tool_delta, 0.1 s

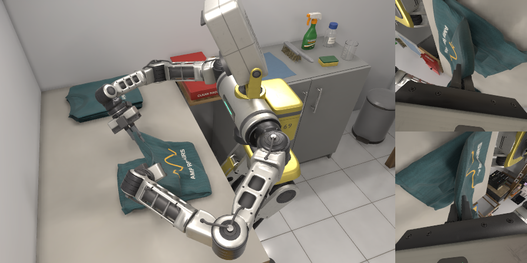R -221 813 829, 54 74 -40, 84 -47 26, 5. L -148 821 673, 14 70 70, -86 44 -27, 3. Base. Camera 1748, -1 68 73, 100 1 0

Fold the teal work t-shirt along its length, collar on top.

R500499500500500500501 L500501500500500500497 B500500500
